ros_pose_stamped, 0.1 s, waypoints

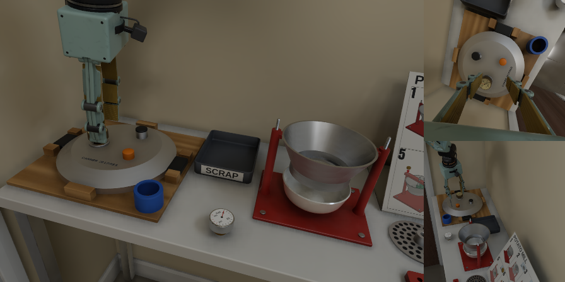R 787 -516 116, 12 -8 -99, -23 97 -11, 76. Camera 421 -17 425, 21 -84 -51, -96 -27 6
pose: {position: {x: 0.7870, y: -0.5164, z: 0.1163}, orientation: {x: -0.117, y: 0.991, z: -0.048, w: 0.053}}
gripper: {position: 0.0758}

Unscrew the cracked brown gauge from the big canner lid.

pose: {position: {x: 0.8237, y: -0.5386, z: 0.1192}, orientation: {x: 0.161, y: 0.987, z: -0.006, w: 0.011}}
